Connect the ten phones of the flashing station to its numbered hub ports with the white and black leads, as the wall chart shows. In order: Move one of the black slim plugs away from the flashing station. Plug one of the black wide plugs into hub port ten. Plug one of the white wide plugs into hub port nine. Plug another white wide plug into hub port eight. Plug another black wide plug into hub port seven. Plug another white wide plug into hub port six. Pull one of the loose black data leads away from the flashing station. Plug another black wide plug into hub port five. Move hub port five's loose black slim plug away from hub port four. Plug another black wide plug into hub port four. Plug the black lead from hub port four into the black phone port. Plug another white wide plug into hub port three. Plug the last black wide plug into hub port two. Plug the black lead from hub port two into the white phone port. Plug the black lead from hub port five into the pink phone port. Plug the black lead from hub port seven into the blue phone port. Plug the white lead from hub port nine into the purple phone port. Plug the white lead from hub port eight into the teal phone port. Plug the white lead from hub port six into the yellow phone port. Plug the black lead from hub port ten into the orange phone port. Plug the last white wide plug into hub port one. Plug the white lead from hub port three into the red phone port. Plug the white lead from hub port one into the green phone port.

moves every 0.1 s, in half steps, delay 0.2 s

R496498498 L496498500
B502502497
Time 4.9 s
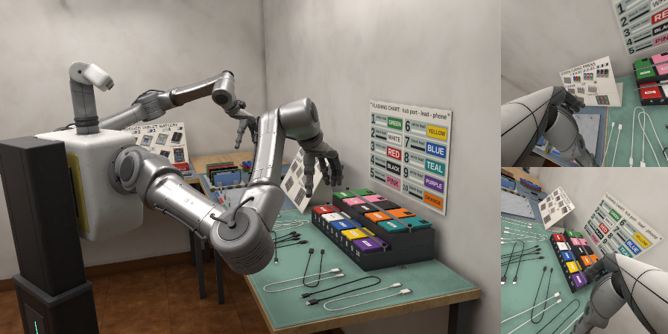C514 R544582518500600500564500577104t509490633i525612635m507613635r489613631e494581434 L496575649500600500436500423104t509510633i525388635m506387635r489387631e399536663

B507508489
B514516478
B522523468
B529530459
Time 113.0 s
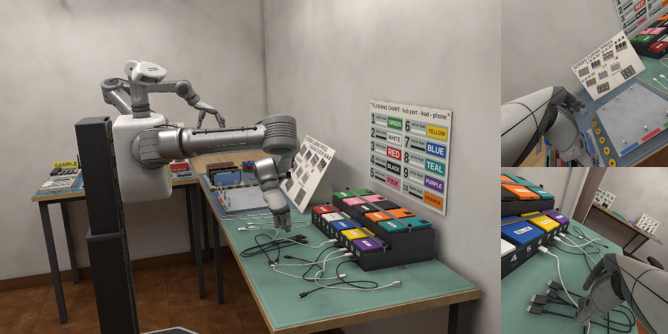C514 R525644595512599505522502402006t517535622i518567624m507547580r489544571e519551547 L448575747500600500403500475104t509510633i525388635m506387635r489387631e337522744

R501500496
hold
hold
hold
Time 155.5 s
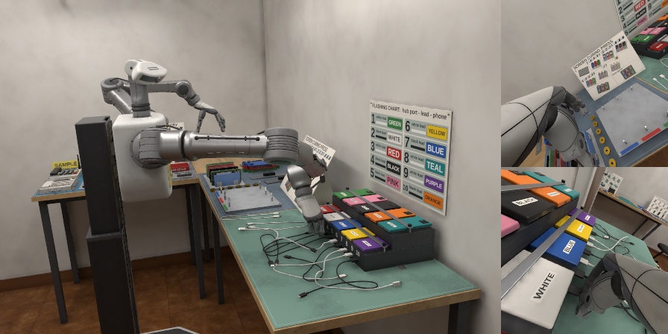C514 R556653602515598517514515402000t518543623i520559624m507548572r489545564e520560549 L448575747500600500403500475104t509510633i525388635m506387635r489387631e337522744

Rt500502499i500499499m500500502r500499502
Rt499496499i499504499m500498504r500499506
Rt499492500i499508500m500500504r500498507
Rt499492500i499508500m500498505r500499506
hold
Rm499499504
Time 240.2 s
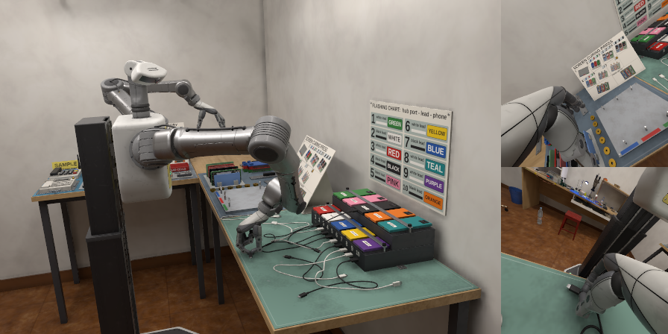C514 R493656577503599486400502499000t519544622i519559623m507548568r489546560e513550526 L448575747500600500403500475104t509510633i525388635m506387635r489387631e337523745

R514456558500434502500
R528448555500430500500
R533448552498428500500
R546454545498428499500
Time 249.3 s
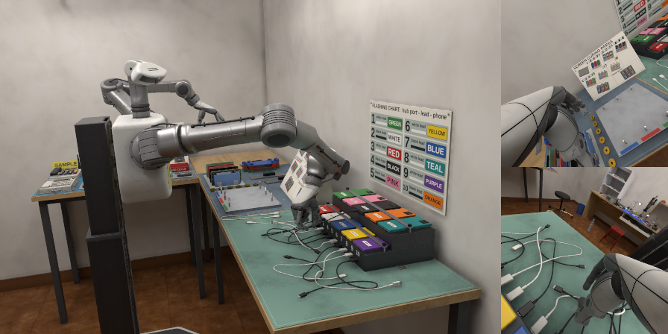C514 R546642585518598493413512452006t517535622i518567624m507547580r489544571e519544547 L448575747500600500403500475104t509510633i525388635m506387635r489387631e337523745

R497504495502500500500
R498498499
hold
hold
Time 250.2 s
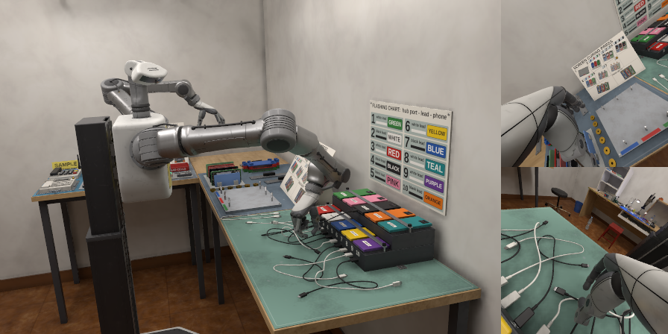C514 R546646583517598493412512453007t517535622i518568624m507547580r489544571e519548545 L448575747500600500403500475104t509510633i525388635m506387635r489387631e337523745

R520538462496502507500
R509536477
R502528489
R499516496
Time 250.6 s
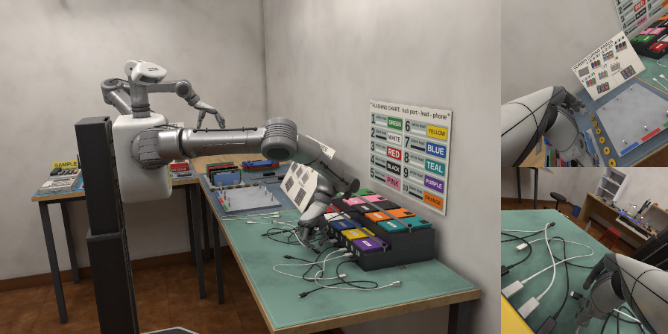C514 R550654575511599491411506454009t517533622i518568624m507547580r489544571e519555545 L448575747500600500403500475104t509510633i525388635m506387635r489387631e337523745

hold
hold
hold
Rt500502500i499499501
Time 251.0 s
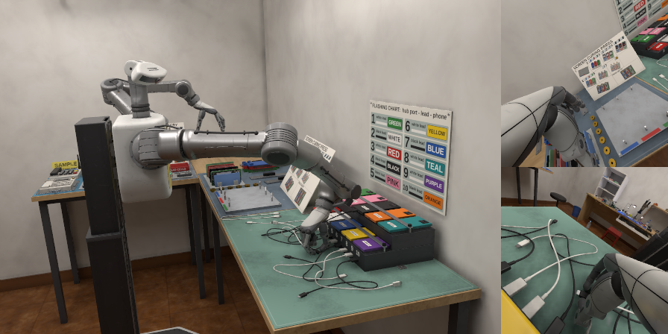C514 R550657573511599490411506454008t517533622i518568623m507547580r489544571e519558545 L448575747500600500403500475104t509510633i525388635m506387635r489387631e337523745

Rt501505500i500496501
hold
Rt501505500i501496501
Rt501505500i501496500
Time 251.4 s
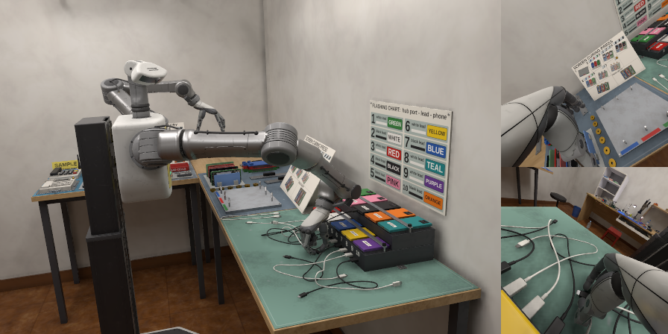C514 R551657573511599490411505454007t517534622i518567623m507547580r489544571e519558545 L448575747500600500403500475104t509510633i525388635m506387635r489387631e337523745

Rt500501500i500499500
Rt500503499i500497499m500500499r500500499
Rt500506497i500494497m500500496r500500497
Rt501508497i501493497
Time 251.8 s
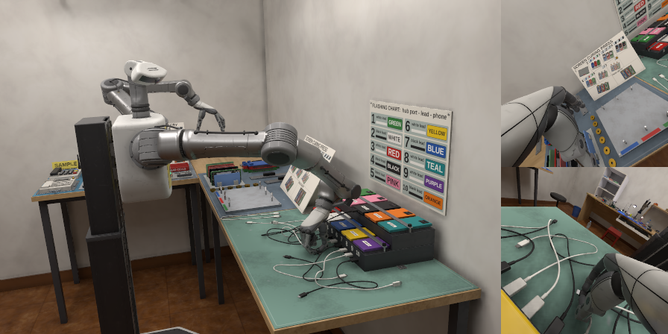C514 R550657573511599490411506454001t518538623i519564624m507547580r489544571e519558545 L448575747500600500403500475104t509510633i525388635m506387635r489387631e337523745

Rt500507497m500500496r500500497
Rt500507498m500500497r500500497
R495492497500504500500t500507498m500500497r500500497
R489486496500510500500t500507498m500500497r500500497
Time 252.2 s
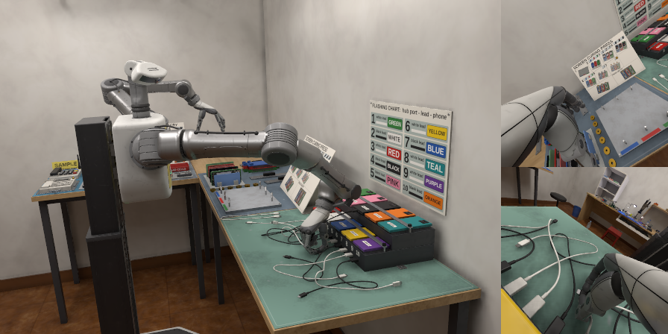C514 R551658573511599490411506454000t518539622i519563623m507547576r489544568e519558545 L448575747500600500403500475104t509510633i525388635m506387635r489387631e337523745

R478488493500522500500
R466492487500536500500t500507498m500500497r500501497
R460496487500540502500e489496463
R461496485502540501500t500507498m500500497r500501497e490496465
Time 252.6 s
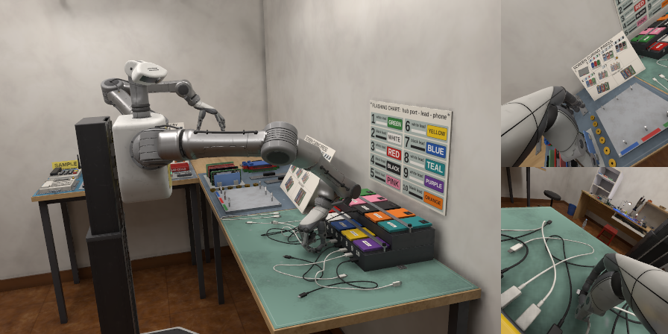C514 R548656573511599489408506462000t518539622i519563623m507547572r489544565e519556543 L448575747500600500403500475104t509510633i525388635m506387635r489387631e337523745

R472498486502538500500e490500467
R483500490500534500500t500508497i501493498m500501498r500501498e491506471 Le505500505
R496506493500520502500
R505512497
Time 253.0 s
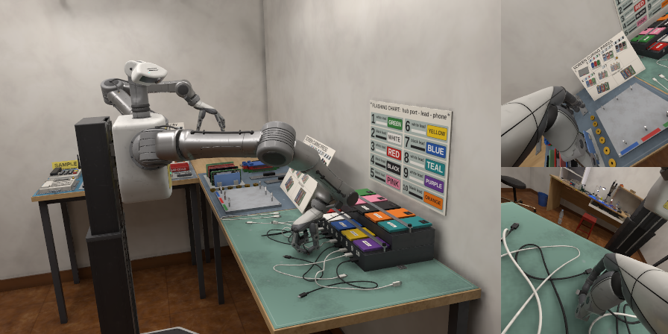C514 R541655570507599486401506491000t518540622i519561622m507547569r489545561e516555534 L448575747500600500403500475104t509510633i525388635m506387635r489387631e337522745

R506506501t500505497i500497499r499501500
Rt500504498i500498500
R500502498t500505498m500500501r500500501
Rt500507498i500497499
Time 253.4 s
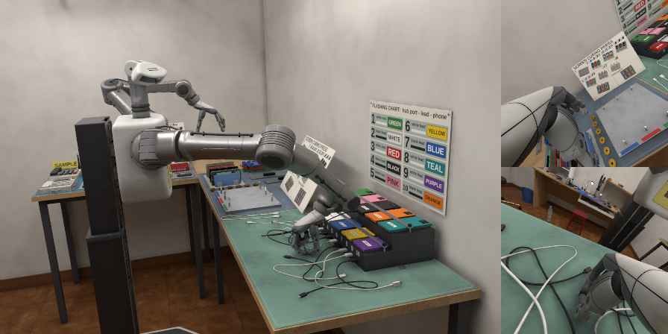C514 R541657570505599486400505500000t518540622i519561622m507548568r489546560e516557533 L448575747500600500403500475104t509510633i525388635m506387635r489387631e337523745

Rt501507497i501495498m500501500
Rt500508497i501494498r500501499
R500500498t500507497
Rt501507497
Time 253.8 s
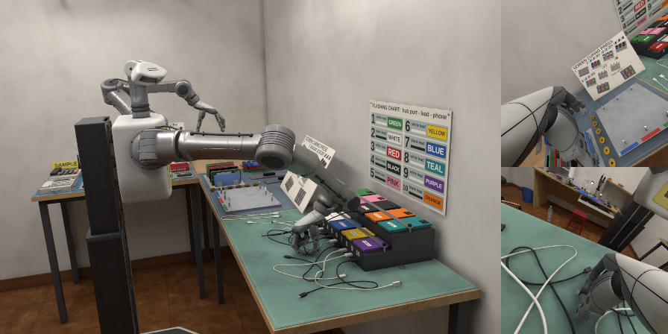C514 R541657570505599486400505500000t518540622i519562623m507548569r489546561e516557533 L448575747500600500403500475104t509510633i525388635m506387635r489387631e337523745

Rt501508497
R498500499
hold
R500498498
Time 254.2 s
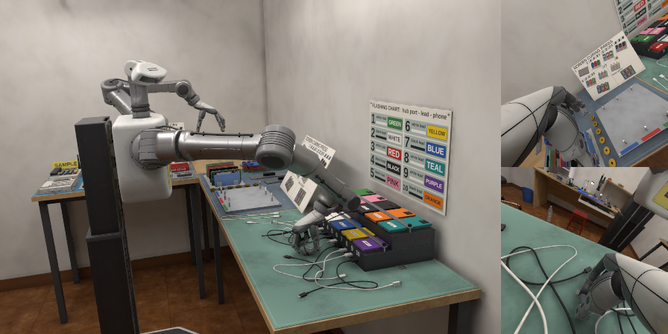C514 R541657570505599486400505500000t518540622i519561623m507549568r489547560e516557533 L448575747500600500403500475104t509510633i525388635m506387635r489387631e337523745

hold
hold
R498500499
Rt501506498i501496499
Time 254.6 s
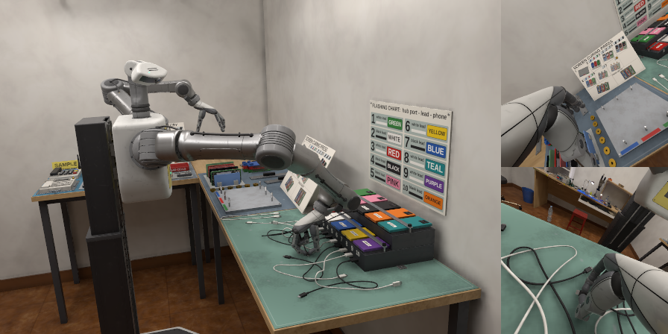C514 R541656570505599486400505500000t518540622i519561623m507549568r489547560e516557533 L448575747500600500403500475104t509510633i525388635m506387635r489387631e337523745

Rt500502499i500499499
Rt500499500i500501500
hold
Rt500499500i500501500
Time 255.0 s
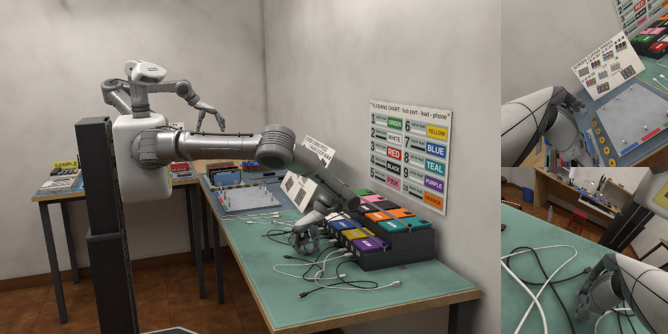C514 R541656570505599486400505499000t518540623i519561623m507549568r489547560e516557533 L448575747500600500403500475104t509510633i525388635m506387635r489387631e337523745

Rt500499500i500501500
Rt499496500i499503500
Rt499495500i499505500
Ri499503500m500500501r500500501
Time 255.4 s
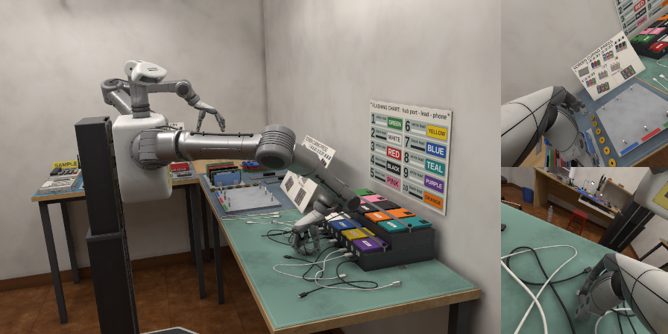C514 R541657569505599486400505499001t518539623i519563623m507549568r489547560e516557533 L448575747500600500403500475104t509510633i525388635m506387635r489387631e337523745

Rm500499505r500498505
Ri500500501m500498508r500499505
Rm500498508r500499506
Rm499500506r500499505
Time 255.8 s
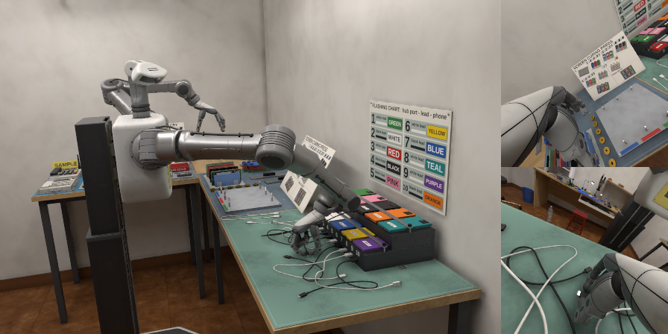C514 R541657569505599486400505499008t517534623i518567623m507549569r489547561e516557533 L448575747500600500403500475104t509510633i525388635m506387635r489387631e337523745

R498492499m500500502r500498505
R499482502m500500502r500498504
R498464519m500500502
R498454535500500502500
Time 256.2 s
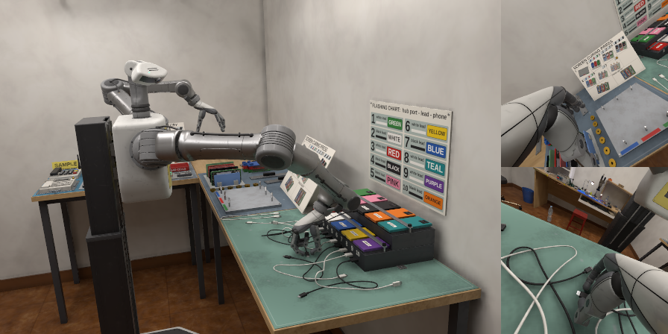C514 R541657569505599486400505499007t517534623i518567624m507547578r489545568e516557533 L448575747500600500403500475104t509510633i525388635m506387635r489387631e337523745

R498464542501500504500
R497480538
R497490523500500502500
hold
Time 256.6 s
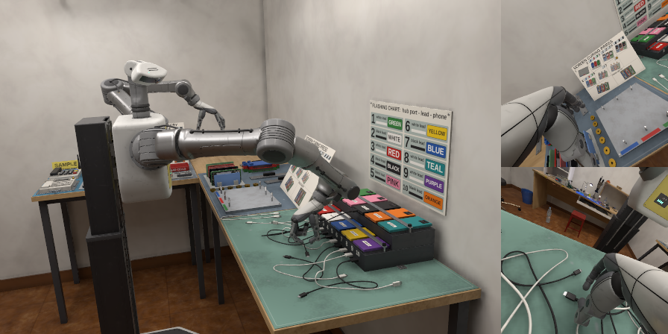C514 R541648576504599486400504499007t517534623i518567624m507547580r489543571e517553536 L448575747500600500403500475104t509510633i525388635m506387635r489387631e337523745

hold
R499500496
hold
hold
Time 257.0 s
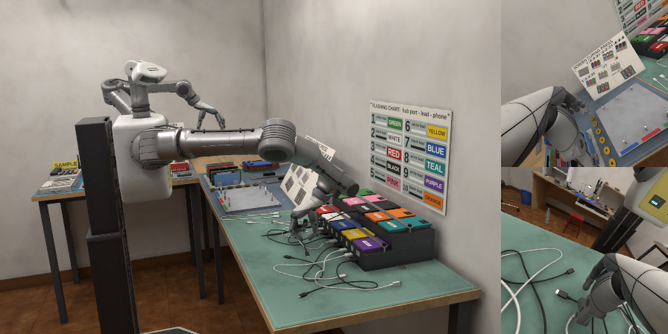C514 R541647579503599486400503499007t517534623i518567624m507547580r489543571e517553537 L448575747500600500403500475104t509510633i525388635m506387635r489387631e337523745

hold
R498512490500502500500
R500524482500504500500
R499538480
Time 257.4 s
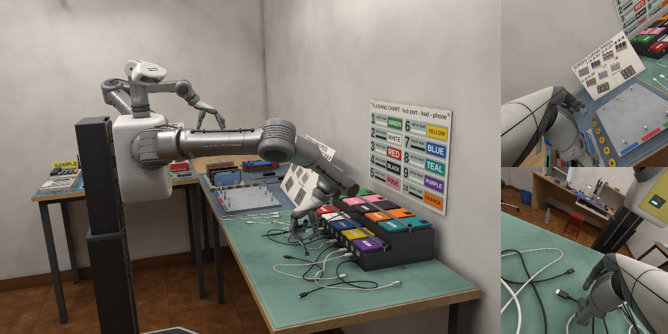C514 R541648579503599486400503500007t517534623i518567624m507547580r489543571e517553537 L448575747500600500403500475104t509510633i525388635m506387635r489387631e337523745

R498544484500502500500
R500534492
R499518496
R498506499
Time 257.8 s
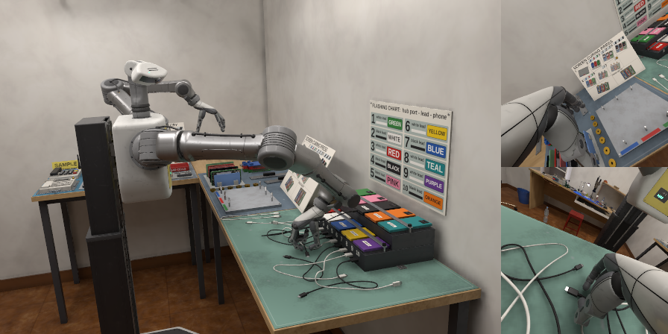C514 R541656575502599486400502502007t517534623i518567624m507547580r489543571e517558537 L448575747500600500403500475104t509510633i525388635m506387635r489387631e337523745

Ri500501500
hold
hold
Rt501504500i500497501
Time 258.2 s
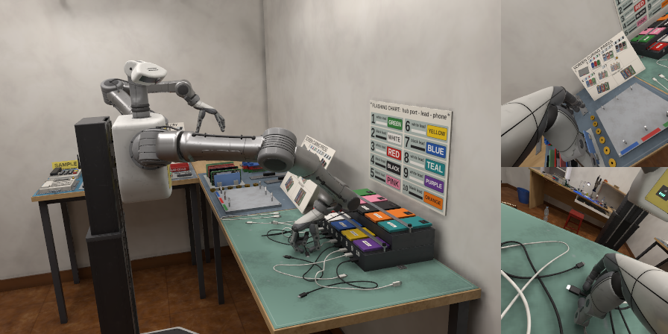C514 R541657575502599486400502502007t517534622i519566623m507547580r489543571e517560537 L448575747500600500403500475104t509510633i525388635m506387635r489387631e337523745

Rt501505500
Rt501505500i500496501
R500502498t501505500i500496500
Rt501505500i500496500
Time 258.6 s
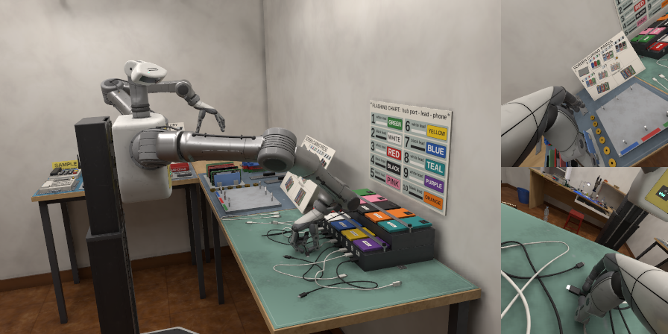C514 R541657575502599486400502502002t518538622i519564623m507547580r489543571e517560537 L448575747500600500403500475104t509510633i525388635m506387635r489387631e337523745

Rt501505500i500496500
Rt501505500i501496501
Rt500501499i500499500
Rt501505498i501496498m500500499r500500499
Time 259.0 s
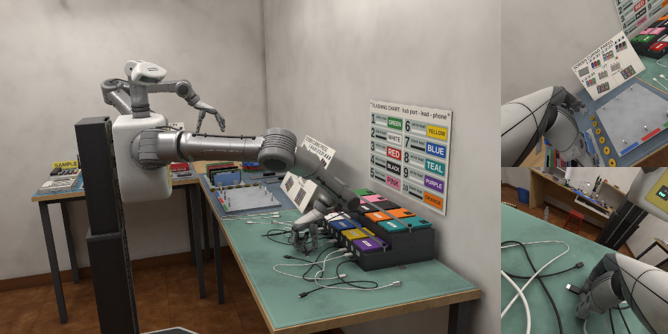C514 R541657575502599486400502502000t518542623i519561623m507547580r489543571e517560537 L448575747500600500403500475104t509510633i525388635m506387635r489387631e337523745

Rt501508497i501493497m500500496r500500497
Rt501509497i501492497
Rt501509497m500500497r500500497
Rt501508497m500500497r500500497
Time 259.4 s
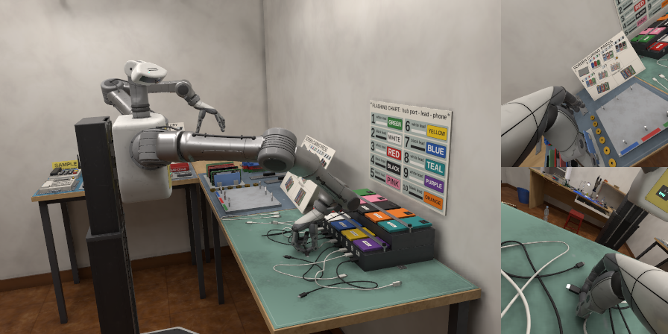C514 R541658576502599486400502502000t519544622i520560623m507547577r489543569e517560537 L448575747500600500403500475104t509510633i525388635m506387635r489387631e337523745

Rt501508497m500500497r500500497
R500496498t501508497m500500497r500500497
R500488498t501508497m500500497r500501497
R500474498
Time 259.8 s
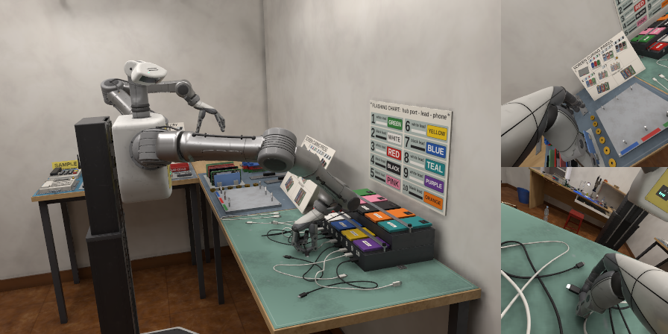C514 R541658575502599486400502502000t519544622i519559623m507547574r489543566e517560537 L448575747500600500403500475104t509510633i525388635m506387635r489387631e337523745

R498460499t501508497m500500497r500501497
R496444499
R498428499t501508497m500501497r500501498
R500416498e491446490
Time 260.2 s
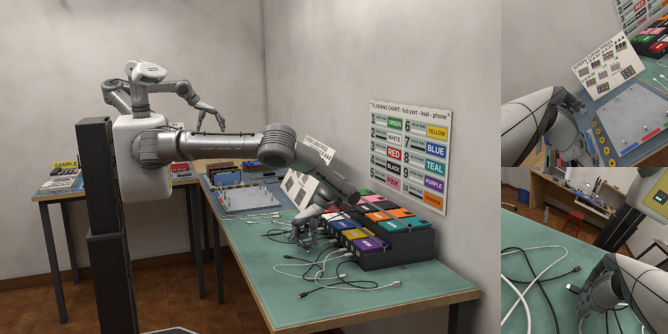C514 R541651575502599486400503502000t519544622i519560624m507547570r489544562e517557536 L448575747500600500403500475104t509510633i525388635m506387635r489387631e337523745

R498414499e493446496
R501416504499492502500r500502499
R508420515500478502500
R517440529500458500500t501505498i501495498m500500501r500501500
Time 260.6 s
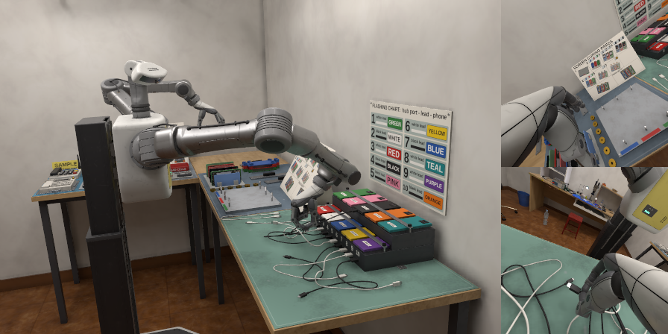C514 R541634575503599486400503501000t519544622i519560624m507548568r489545561e515545533 L448575747500600500403500475104t509510633i525388635m506387635r489387631e337523745

R524472542498436500500m500500502r500499502
R529492553498422500500
R529500555498418500500t501506497i501494497m500500502r500499502
R529500555498416499500
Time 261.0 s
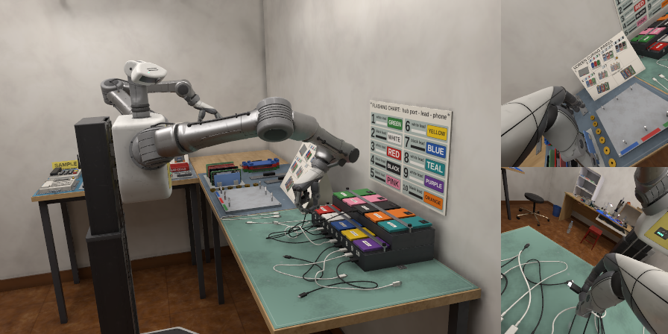C514 R546623583507599488407502464000t519544622i519560624m507548569r489546561e516539541 L448575747500600500403500475104t509510633i525388635m506387635r489387631e337523745

R529500553498416499500t501508497i502492496m499500500e506482577
R529500553498418499500t501508497m500500499r500501499
R529498553500418498500
R531500552500418498500t501508497m500500498r500501498
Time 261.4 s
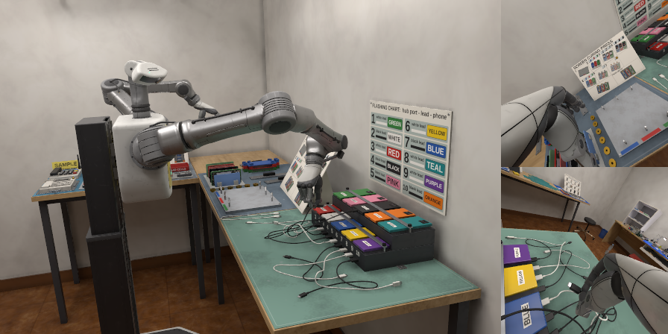C514 R553624595512599493445501417000t519544622i520560624m507548570r489546563e519536557 L448575747500600500403500475104t509510633i525388635m506387635r489387631e337523745

R535502551500418498500
R546508549500430498500
R559520539500452498500
R560526527500472498500
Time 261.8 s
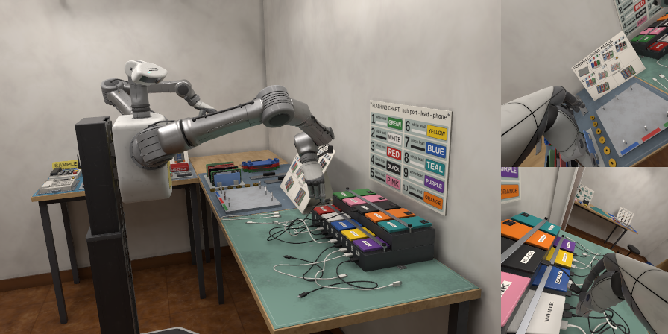C514 R560624607514599501501501400000t519545622i520560624m507548568r489547561e518532566 L448575747500600500403500475104t509510633i525388635m506387635r489387631e337523745

R547524516
R526516506
R508506500
R500500498t501507497i500493496m500501500
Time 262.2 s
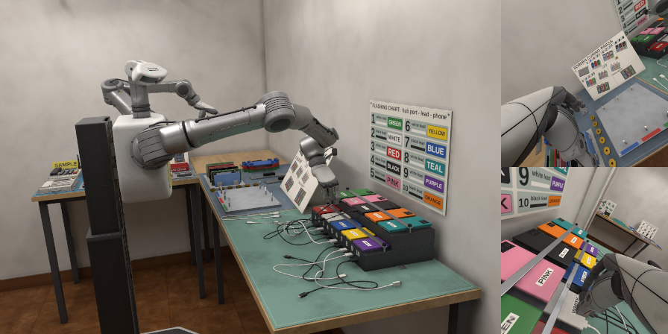C514 R572629612514599503518500402000t519545622i520560624m507548568r489547561e519537573 L448575747500600500403500475104t509510633i525388635m506387635r489387631e337523745

Rt500504498i499495498
R500500498502500500500i500496499m500500502r500499501
Rm500499503r500499502
Ri501496498r500499503
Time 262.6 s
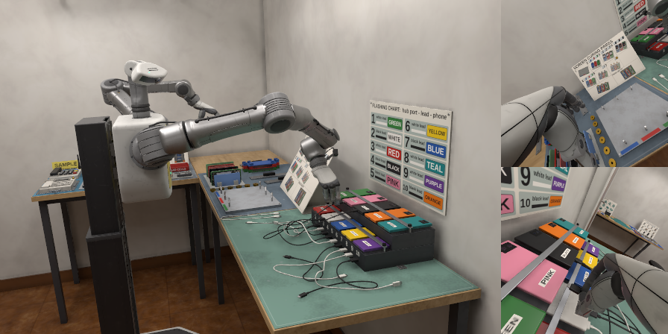C514 R572629613514599503518500402000t519544622i519560624m507549568r489547561e519538573 L448575747500600500403500475104t509510633i525388635m506387635r489387631e337523745

Rt500504499m500500502r500499502
hold
R500498498496498501500
R502500501490498502500
